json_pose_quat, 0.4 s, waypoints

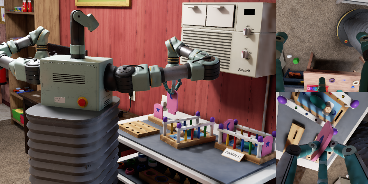R 364 -373 265, 2 -2 -100, -73 68 -3, 4, tips 0 -11 146, 7 7 144, -7 7 143. L 370 372 288, 0 0 -100, 0 -100 0, 142, tips 0 82 147, 71 -41 147, -71 -41 147. Base. Camera -1393 -652 669, 94 25 -23, 26 -97 2
{"right": {"position": [0.364, -0.373, 0.265], "rotation": [0.008, -0.398, 0.917, -0.012], "gripper": 0.004, "thumb": [0.000, -0.011, 0.146], "index": [0.007, 0.007, 0.144], "middle": [-0.007, 0.007, 0.143]}, "left": {"position": [0.370, 0.372, 0.288], "rotation": [0.000, 1.000, 0.000, -0.001], "gripper": 0.142, "thumb": [0.000, 0.082, 0.147], "index": [0.071, -0.041, 0.147], "middle": [-0.071, -0.041, 0.147]}, "base": [0.000, 0.000, 0.000]}

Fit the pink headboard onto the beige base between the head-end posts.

{"right": {"position": [0.286, -0.388, 0.263], "rotation": [0.002, -0.411, 0.912, 0.002], "gripper": 0.008, "thumb": [0.000, 0.011, 0.133], "index": [-0.006, -0.011, 0.132], "middle": [0.004, -0.010, 0.133]}, "left": {"position": [0.369, 0.373, 0.288]}}
